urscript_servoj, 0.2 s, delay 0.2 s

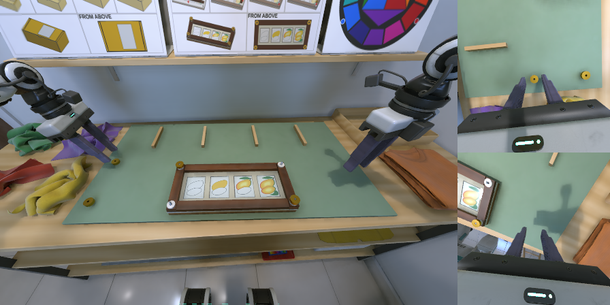R joints 107 68 -96 107 -81 98 20, 422 -353 120, 0 0 -100, 32 -95 0, 40. L joints 100 62 -102 71 -71 85 -78, 518 417 62, 2 -24 -97, -100 -8 0, 43. Torso joints 273. Base. Head 0 46. Camera 151 0 443, 70 0 -72, 0 -100 0
servoj([1.8663, 1.1949, -1.6670, 1.8589, -1.4142, 1.7090, 0.3480]) # right
rq_move(176) # right
servoj([1.7385, 1.0760, -1.7795, 1.2375, -1.2378, 1.4837, -1.3537]) # left
rq_move(169) # left
set_torso([0.273])
set_base([0.000, 0.000, 0.0000])
set_head([0.0011, 0.7982])

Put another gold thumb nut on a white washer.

servoj([1.7208, 1.0697, -1.8340, 1.2339, -1.2183, 1.4212, -1.3838]) # left
